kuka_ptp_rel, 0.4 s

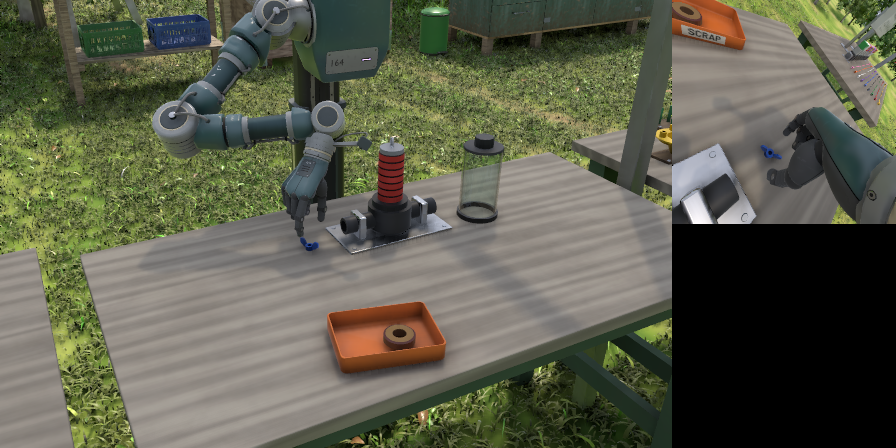R joints 36 51 -62 131 -157 114 -64, 403 -201 62, 0 3 -100, 57 -82 -3, 40, tips 15 9 124, 15 84 126, 7 44 75, -10 40 66, -21 39 60. Torso joints 674. Base. Camera 1605 -614 738, -82 32 -47, 37 93 -1

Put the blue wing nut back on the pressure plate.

PTP_REL {A1 2.68, A2 -0.06, A3 -4.26, A4 -1.63, A5 0.82, A6 0.84, A7 4.33}
SET_torso({t1 1.4})
